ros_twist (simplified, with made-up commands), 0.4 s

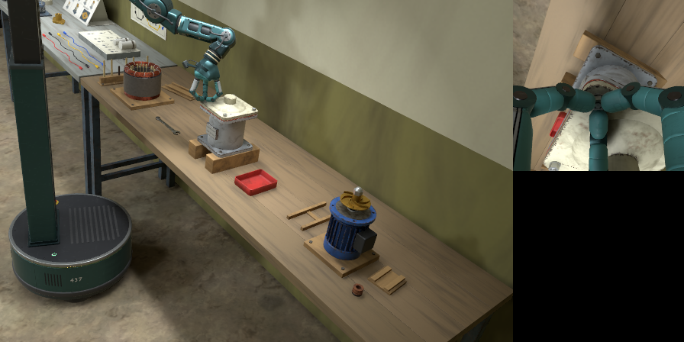R 490 -283 226, 1 0 -100, 96 30 1, 9, tips 0 -13 136, 11 6 136, -11 7 136. Base. Camera -3 -1971 986, 35 79 -51, 94 -33 13

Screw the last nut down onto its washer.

twist: {linear: {x: 0.000, y: 0.000, z: 0.002}, angular: {x: 0.00, y: 0.00, z: 0.10}}
gripper: {position: 0.007}
thumb: {thumb_x: 0.000, thumb_y: -0.018, thumb_z: 0.010}
index: {index_x: 0.024, index_y: 0.012, index_z: 0.016}
middle: {middle_x: -0.026, middle_y: 0.015, middle_z: 0.019}
cmd_vel: {linear: {x: 0.000, y: 0.000}, angular: {z: 0.000}}
